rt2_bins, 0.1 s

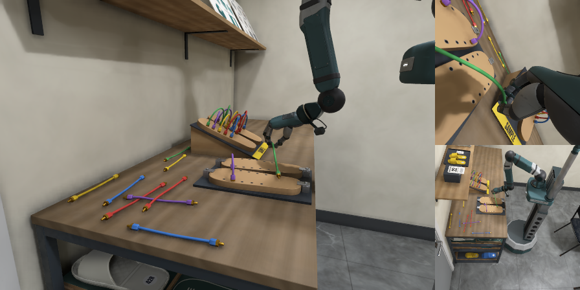R 483 -44 89, 33 -31 -89, 93 28 25, 4, tips 15 38 124, 24 56 125, 6 58 126. Base. Camera 219 822 307, 48 -84 -25, -87 -50 1

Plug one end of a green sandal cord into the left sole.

0 129 136 145 137 131 125 255 128 128 128 128 128 128 128 128 128 128 128 128
